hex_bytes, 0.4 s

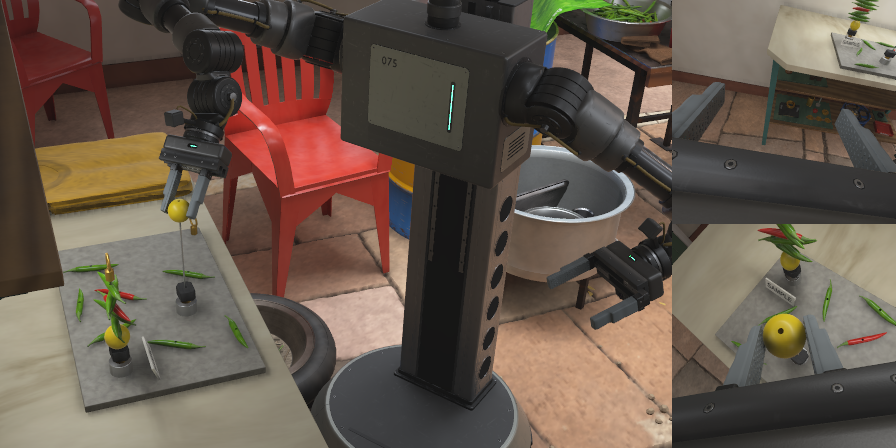R -250 811 1389, -25 71 -66, -94 0 35, 38. L 390 843 1186, -89 30 -35, -36 5 93, 110. Camera 1040, 1 52 86, 100 -2 0

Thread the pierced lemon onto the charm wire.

784806873800800800AE1800800800800800800000
